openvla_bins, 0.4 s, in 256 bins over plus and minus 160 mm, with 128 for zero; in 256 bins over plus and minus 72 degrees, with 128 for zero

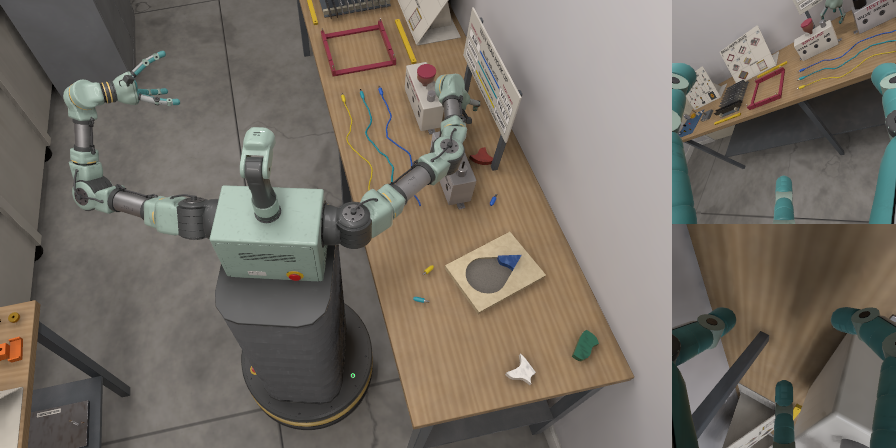R 443 -409 1959, 35 11 93, -94 1 35, 86, tips 0 -51 146, 44 25 147, -44 26 147. L -502 -419 1625, 87 -27 41, 44 79 -43, 142, tips 0 82 147, 71 -41 147, -71 -41 147. Base. Camera 1575, -5 -52 -85

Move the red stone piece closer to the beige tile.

153 157 124 109 133 117 155 128 128 128 128 128 128 128 128 128 128 128 128 128 128 128 255 128 128 128 128 128 128 128 128 128 128 128 128
